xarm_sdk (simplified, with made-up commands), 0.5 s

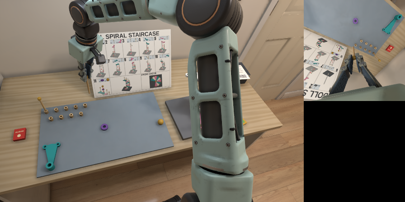R 645 68 226, 19 11 -98, -50 87 0, 12. Base. Camera 62 152 770, 52 -37 -77, -47 -88 10
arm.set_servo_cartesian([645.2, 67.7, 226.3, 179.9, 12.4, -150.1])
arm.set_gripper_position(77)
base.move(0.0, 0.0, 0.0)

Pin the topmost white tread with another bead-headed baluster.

arm.set_servo_cartesian([602.4, -64.7, 275.6, 179.7, 11.9, -157.8])
arm.set_gripper_position(54)
base.move(-0.1, 0.0, 0.0)
